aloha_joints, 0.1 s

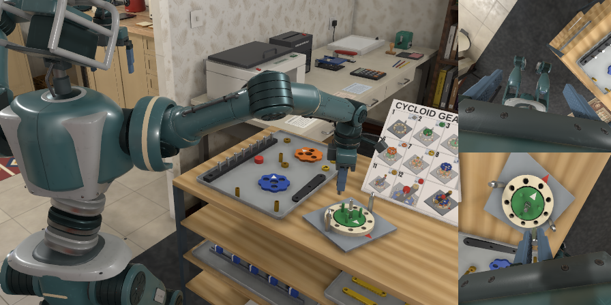R joints 33 126 -67 90 -56 66 53, 180 -666 137, 0 1 -100, -100 -1 0, 11. L joints 137 19 -96 93 -45 97 -106, 351 28 372, 0 0 -100, 0 -100 0, 110. Torso joints 358. Base. Camera -868 -571 780, 86 17 -47, 19 -98 -1
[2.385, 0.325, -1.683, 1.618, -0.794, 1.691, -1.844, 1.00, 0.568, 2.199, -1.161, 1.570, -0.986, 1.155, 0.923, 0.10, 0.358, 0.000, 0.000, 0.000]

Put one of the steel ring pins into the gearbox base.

[2.385, 0.324, -1.684, 1.618, -0.794, 1.691, -1.844, 1.00, 0.584, 2.123, -1.218, 1.355, -0.970, 1.196, 0.758, 0.00, 0.358, 0.000, 0.000, 0.000]
